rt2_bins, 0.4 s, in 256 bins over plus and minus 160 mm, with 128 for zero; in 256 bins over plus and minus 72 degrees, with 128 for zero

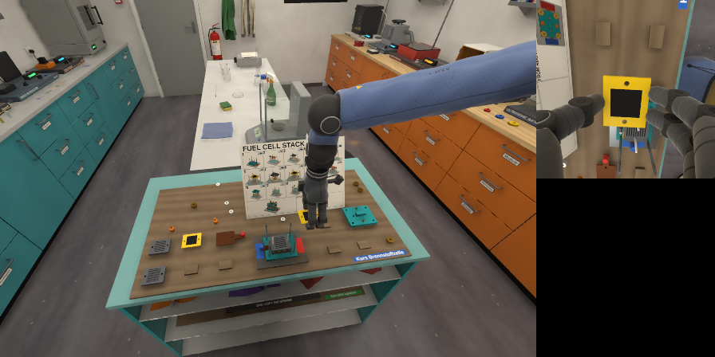R 608 -178 162, 1 -1 -100, -100 -8 -1, 51, tips 0 -37 177, 15 36 178, -15 37 178. Base. Head -4 42. Camera 141 -12 756, 74 -4 -67, -6 -100 0

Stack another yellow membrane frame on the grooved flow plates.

0 107 186 133 128 128 128 194 128 128 128 128 128 128 128 128 128 128 128 128 128 128
